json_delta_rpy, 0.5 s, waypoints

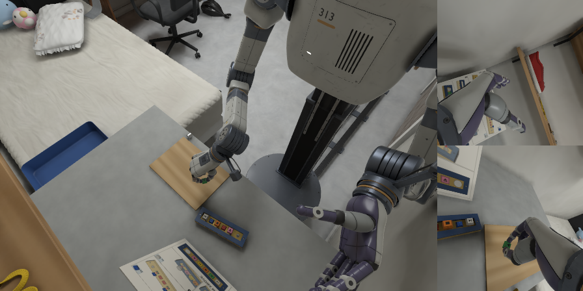R 449 -156 862, 0 -1 -100, 83 -56 0, 3, tips 16 34 123, 16 60 124, 7 45 63, -10 43 56, -22 41 51. L 525 191 1257, 79 -59 14, -61 -75 26, 96, tips 15 12 123, 21 -106 124, 4 -106 125, -13 -107 122, -28 -104 102. Base. Camera 652 135 1642, -37 -38 -85, -68 73 -3

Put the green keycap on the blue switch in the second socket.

{"right": {"position": {"x": 53.0, "y": 73.6, "z": -0.5}, "rotation": {"roll": -0.1, "pitch": 0.1, "yaw": 34.6}, "grip": 0.00, "thumb": {"thumb_x": 1.3, "thumb_y": 10.0, "thumb_z": -3.1}, "index": {"index_x": 1.4, "index_y": -9.7, "index_z": -3.2}, "middle": {"middle_x": 0.0, "middle_y": 0.1, "middle_z": 0.0}, "ring": {"ring_x": -0.1, "ring_y": 0.2, "ring_z": -0.1}, "little": {"little_x": 0.4, "little_y": 0.0, "little_z": -0.1}}, "left": {"position": {"x": 0.1, "y": 0.2, "z": -0.4}}, "base": {"forward": -0.1, "left": 0.0, "turn_left": 0.0}}
